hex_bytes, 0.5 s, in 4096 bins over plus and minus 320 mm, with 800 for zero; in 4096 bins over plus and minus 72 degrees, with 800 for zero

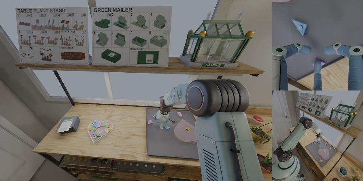R 198 653 441, -1 100 0, -95 -1 -32, 32, tips 0 -24 132, 21 12 132, -21 12 132. Base. Camera 722, 0 58 81, 100 0 0

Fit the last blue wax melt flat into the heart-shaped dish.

86169F89580380D94CC4C800800800800800800800800800800800800
